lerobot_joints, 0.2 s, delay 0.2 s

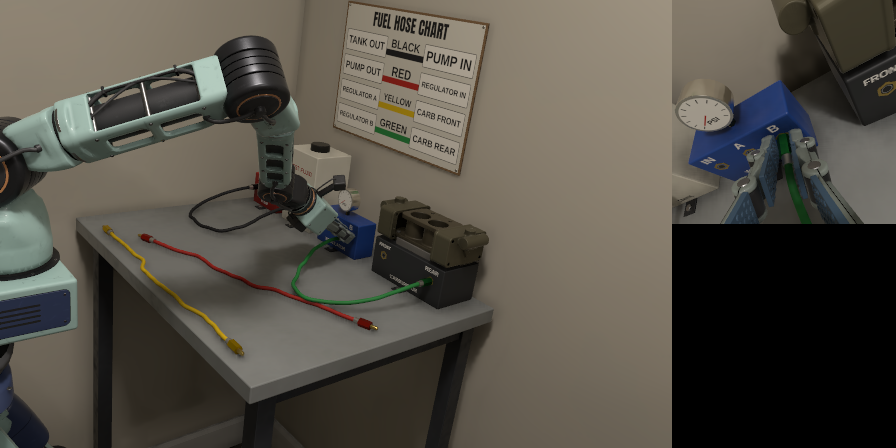R joints 38 63 52 107 20 -31 138, 732 64 66, 82 18 -55, 0 -95 -31, 15. Torso joints 359. Base. Camera -187 -954 580, 62 71 -34, 77 -62 12
{"j1.pos": 37.6, "j2.pos": 62.7, "j3.pos": 51.9, "j4.pos": 106.6, "j5.pos": 20.1, "j6.pos": -31.4, "j7.pos": 137.7, "grip.pos": 11, "t1.pos": 359.2, "forward.pos": 0.0, "left.pos": 0.0, "turn_left.pos": 0.0}

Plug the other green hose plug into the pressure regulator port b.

{"j1.pos": 37.6, "j2.pos": 62.4, "j3.pos": 51.9, "j4.pos": 106.9, "j5.pos": 20.3, "j6.pos": -31.3, "j7.pos": 137.8, "grip.pos": 23, "t1.pos": 359.3, "forward.pos": -0.3, "left.pos": 0.0, "turn_left.pos": 0.0}
